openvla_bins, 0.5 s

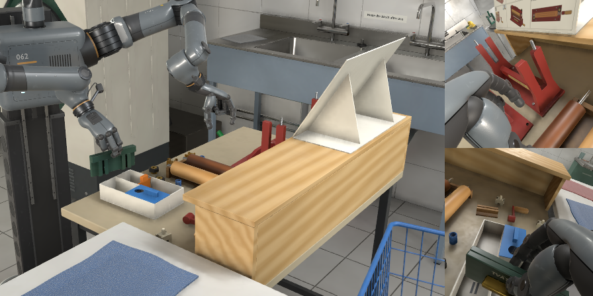R -329 6 1778, 20 82 54, 66 30 -69, 12, tips 17 32 123, 25 61 124, 6 61 124, -13 42 56. L -7 -81 1850, 10 96 25, -85 22 -48, 39, tips 17 -8 124, 27 -84 125, 6 -44 74, -13 -40 66. Base. Camera 837, 2 -93 -38

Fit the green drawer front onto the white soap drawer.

119 132 158 130 90 113 0 128 128 128 128 128 128 128 128 128 128 128 128 128 128 128 128 128 128 103 128 128 128 128 128 128 128 128 128 128 128 128 128 128 128
